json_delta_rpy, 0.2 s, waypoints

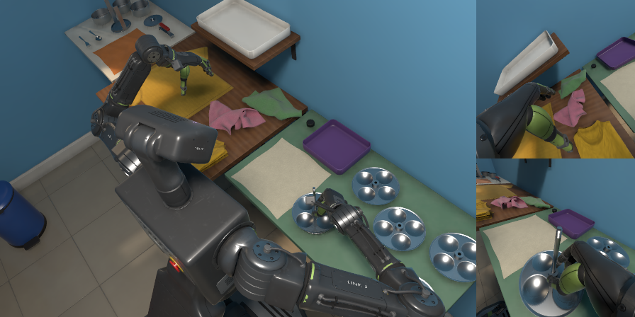R 372 -72 56, -22 45 -86, 90 44 -1, 7, tips 16 31 124, 15 62 125, 6 45 63, -10 43 56, -22 42 51. L 377 430 318, 0 0 -100, -100 0 0, 96, tips 15 12 123, 21 -106 124, 4 -106 125, -13 -107 122, -28 -104 102. Base. Camera -121 -529 1182, 33 55 -77, 72 -67 -18

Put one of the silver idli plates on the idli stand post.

{"right": {"position": {"x": 0.3, "y": -0.4, "z": -12.0}, "rotation": {"roll": 0.0, "pitch": -0.2, "yaw": -0.1}, "grip": 0.00, "thumb": {"thumb_x": 0.0, "thumb_y": 4.0, "thumb_z": -1.0}, "index": {"index_x": 1.0, "index_y": -4.0, "index_z": -1.0}, "middle": {"middle_x": -0.1, "middle_y": 0.1, "middle_z": 0.0}, "ring": {"ring_x": -0.1, "ring_y": 0.3, "ring_z": -0.2}, "little": {"little_x": 0.4, "little_y": 0.0, "little_z": 0.0}}, "left": {"position": {"x": -0.1, "y": 0.1, "z": 0.2}}, "base": {"forward": 0.0, "left": 0.1, "turn_left": 0.0}}
